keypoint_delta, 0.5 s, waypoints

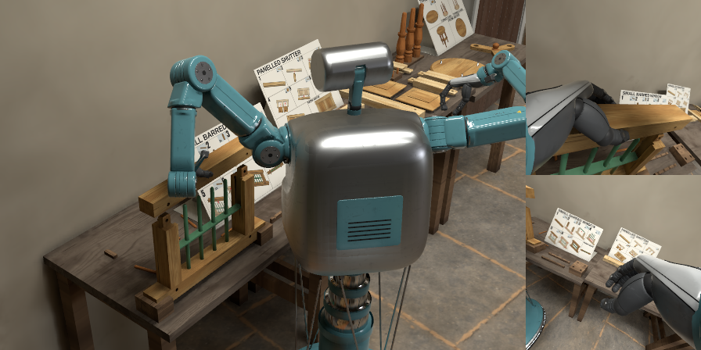R 611 1034 2108, -30 93 -19, -73 -10 68, 23, tips 15 28 125, 24 66 125, 6 66 125. L -171 1029 1711, 54 49 69, 79 1 -62, 49, tips 14 -15 124, 20 -79 125, 3 -79 125. Base. Camera 1387, 0 52 85, 100 0 0

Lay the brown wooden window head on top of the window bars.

R500500500t500500500i500500500m500500500 L508499494489501506512503488t504469492i500520496m501511497 B500500500
